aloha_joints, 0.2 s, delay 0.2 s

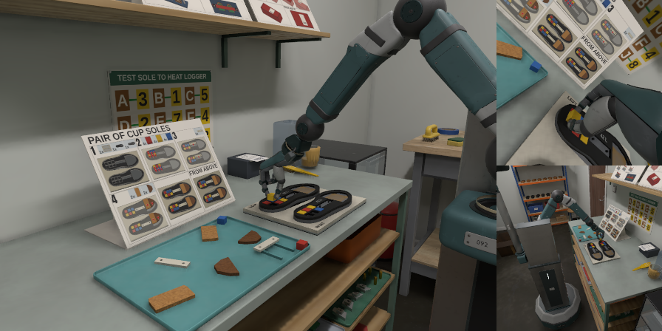R joints 91 32 110 1 -3, 66 -571 68, -3 0 -100, 3 -100 0, 7, tips 15 32 124, 16 63 125, 6 45 63. Torso joints 630. Base. Camera 889 52 422, -73 -64 -25, -66 75 0
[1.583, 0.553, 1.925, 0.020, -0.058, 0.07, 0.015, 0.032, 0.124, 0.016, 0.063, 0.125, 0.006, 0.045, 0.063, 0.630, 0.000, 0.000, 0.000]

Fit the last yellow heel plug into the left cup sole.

[1.596, 0.576, 1.915, 0.007, -0.062, 0.00, 0.016, 0.043, 0.121, 0.017, 0.053, 0.122, 0.006, 0.045, 0.063, 0.630, 0.000, 0.000, 0.000]
